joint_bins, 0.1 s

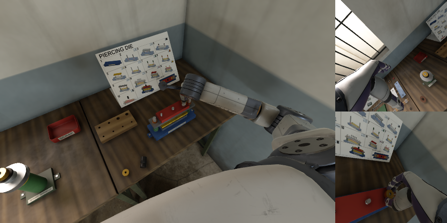R joints 28 50 -40 122 20 -95 76, 502 -285 990, 3 1 -100, 85 -52 2, 19, tips 15 28 124, 24 62 125, 6 64 125, -10 43 56, -22 42 51. L joints -1 86 58 103 92 -110 11, 358 515 1380, 0 0 -100, -100 0 0, 96, tips 15 12 123, 21 -106 124, 4 -106 125, -13 -107 122, -28 -104 102. Torso joints 811. Base. Head -24 53. Camera 118 -30 1514, 55 -24 -80, -41 -91 0

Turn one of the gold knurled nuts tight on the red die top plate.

128 129 128 128 129 131 126 13 128 124 129 129 130 129 128 130 129 128 128 128 128 128 128 128 128 128 128 128 128 128 255 128 128 128 128 128 128 128 128 128 128 128 128 128 128 128 128 128 128 128 128 128
